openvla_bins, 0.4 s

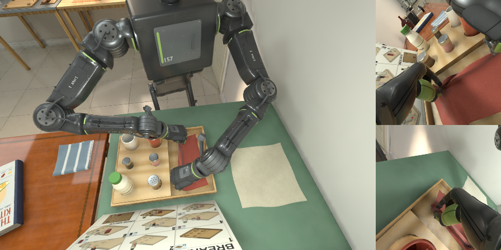R -45 70 780, 3 58 82, 93 -32 19, 0, tips 16 41 123, 16 55 124, 7 45 63, -10 43 56, -22 42 51. L -23 218 676, 2 57 82, 99 -11 5, 0, tips 15 -37 124, 17 -51 124, 6 -45 63, -10 -43 56, -22 -42 51. Base. Camera 1465, -3 -58 -82

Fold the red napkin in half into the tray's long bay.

127 129 128 128 128 128 0 128 128 128 128 128 128 128 128 128 128 128 128 128 128 128 127 128 129 127 129 128 0 128 128 128 128 128 128 128 128 128 128 128 128 128 128 128 128 128 128
